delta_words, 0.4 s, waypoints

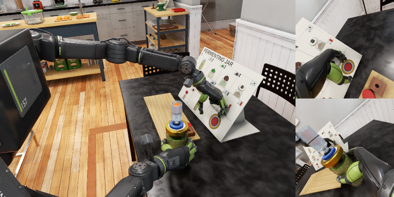R 68 519 589, 8 27 96, 100 0 -8, 69, tips 15 6 125, 21 89 126, 4 90 126, -12 91 122, -28 87 109. L 229 516 751, 0 100 0, -95 0 32, 57, tips 15 -10 125, 24 -83 125, 6 -82 125, -9 -40 66, -21 -39 60. Base. Camera 610, -3 50 87, 100 7 0

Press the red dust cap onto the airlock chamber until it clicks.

R right 0 ccw 1 close 15t499528497i499487500m499491499r500496500l500501500 L right 10 down 30 away 10 tipaway 0 open 1t500500500i500500500m500499500r500500500l500500500 B500500500
